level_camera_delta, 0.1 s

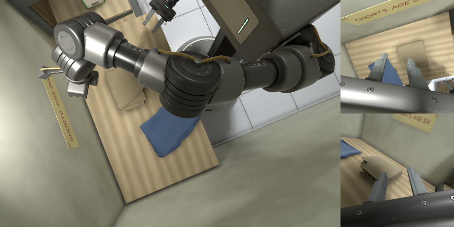R -87 1069 455, -58 3 -81, -68 -57 46, 40. L -260 753 135, -23 97 -11, 10 14 99, 40. Base. Camera 1226, 0 100 7, 100 0 0

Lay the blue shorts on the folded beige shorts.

R500500500 L500502500 B500500500
